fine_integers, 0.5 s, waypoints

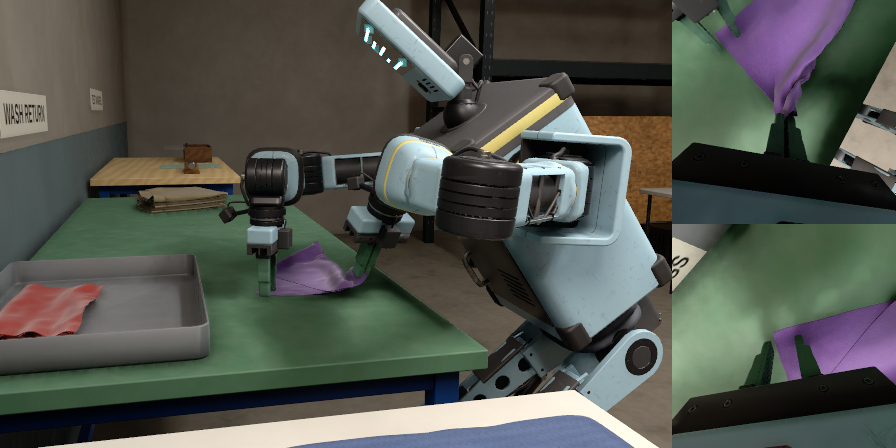R 533 11 14, 0 0 -100, -38 -93 0, 30. L 371 88 59, 22 -38 -90, -95 -30 -10, 3. Base. Camera 681 1213 339, -22 -96 -17, -97 23 1
53252,1085,1351,30811,-6055,45,3033,37072,8817,5880,23239,-17386,6065,255,0,0,0

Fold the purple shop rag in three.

53046,664,1063,30837,-6060,64,1781,37101,8814,5877,23242,-17375,6056,207,0,-3,0
